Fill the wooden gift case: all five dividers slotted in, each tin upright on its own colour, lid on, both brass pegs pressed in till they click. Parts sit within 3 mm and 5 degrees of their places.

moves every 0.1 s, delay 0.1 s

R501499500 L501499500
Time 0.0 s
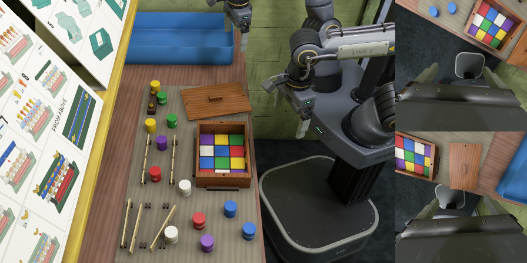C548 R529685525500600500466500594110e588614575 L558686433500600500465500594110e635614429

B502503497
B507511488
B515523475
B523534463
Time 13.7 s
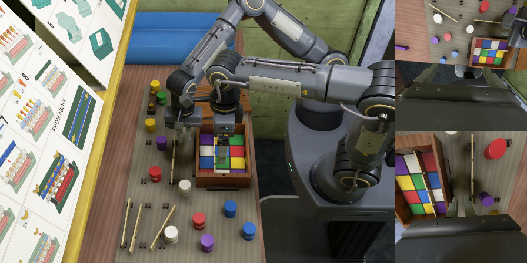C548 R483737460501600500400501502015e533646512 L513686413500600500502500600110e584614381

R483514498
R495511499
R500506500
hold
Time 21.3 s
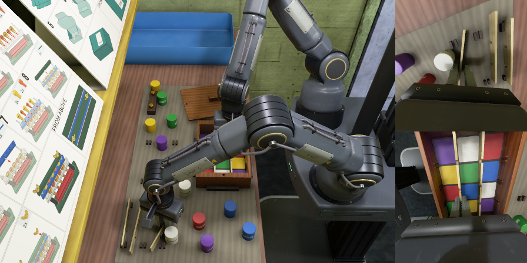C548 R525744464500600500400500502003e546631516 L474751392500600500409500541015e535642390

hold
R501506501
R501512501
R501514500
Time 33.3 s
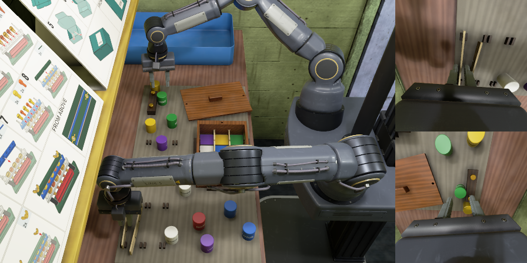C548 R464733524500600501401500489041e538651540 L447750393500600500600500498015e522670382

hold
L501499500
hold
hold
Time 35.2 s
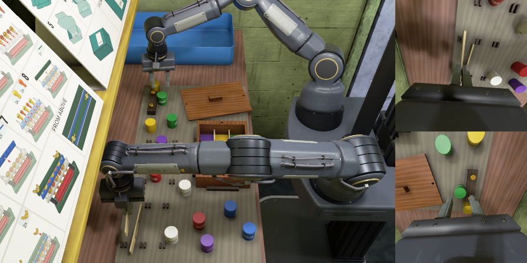C548 R464733524500600501401500489041e538651540 L453734398500600500599500511003e529655381

L546497541501472500500
L547499542501471500500
L548500542500471499500
L548499542500470499500
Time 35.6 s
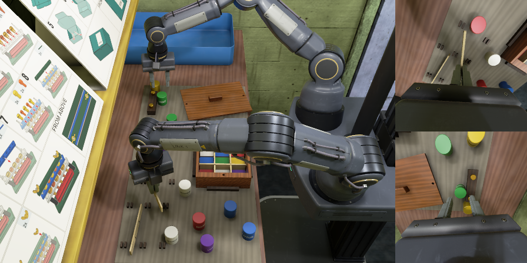C548 R464733524500600500401500489041e538651540 L471733414499600500588501548003e538640385

L548499542500470500500
L547499541501471500500
L548499542501470499500
L548499542500470499500
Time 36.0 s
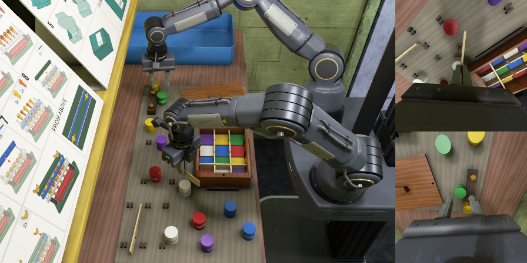C548 R464733524500600500401500489041e538651540 L494733434499600500555500583003e545630393

L547499542500471500500
L548499542500470500500
L544500538501472500500
L537501532501477500500
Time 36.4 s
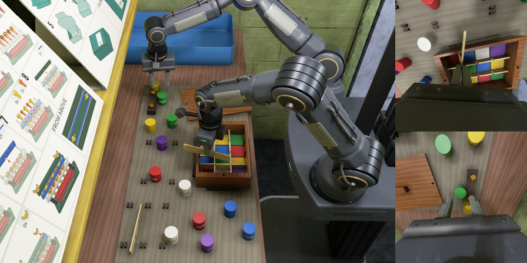C548 R464733524500600500401500489041e538651540 L511733449499600499521501598003e552624405

L526502522500484500500
L513504511500492499500
L505505503
L501503500501499500500
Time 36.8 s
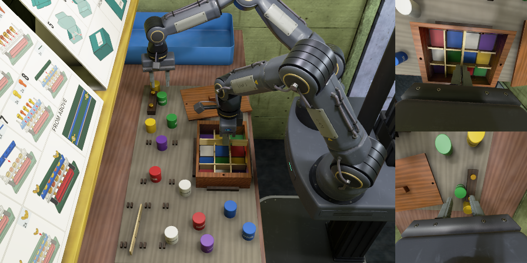C548 R464733524500600500401500489041e538651540 L520734457500600499502501600003e554623410

hold
hold
hold
hold
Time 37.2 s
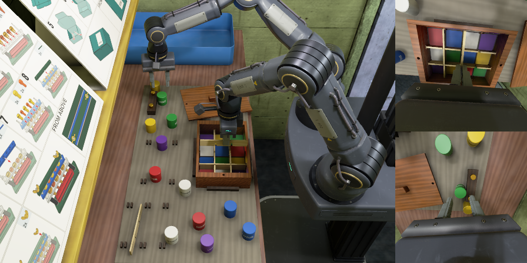C548 R464733524500600500401500489041e538651540 L520735457500600500502500600003e554623410

hold
hold
L500500498
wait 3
L501500499
L500502499
L500509499
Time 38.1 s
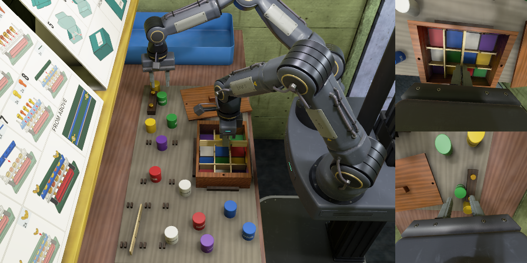C548 R464733524500600500401500489041e538651540 L520735456500600500502500600003e554623410

L500515499
L501516499
L501511499
L501506499
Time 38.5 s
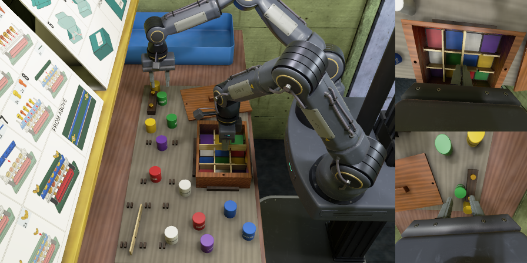C548 R464733524500600500401500489041e538651540 L520741456500600500502500600003e551625412

hold
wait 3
L501500500
L502501500500501500500
L502503500
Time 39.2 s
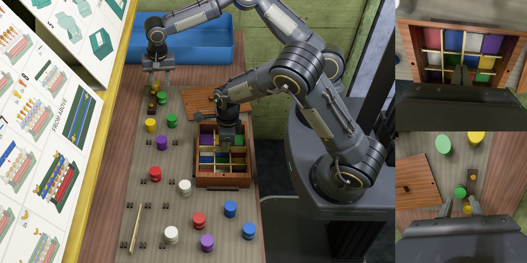C548 R464733524500600500401500489041e538651540 L520742456500600500502500600003e550626413

L501505500
hold
hold
hold
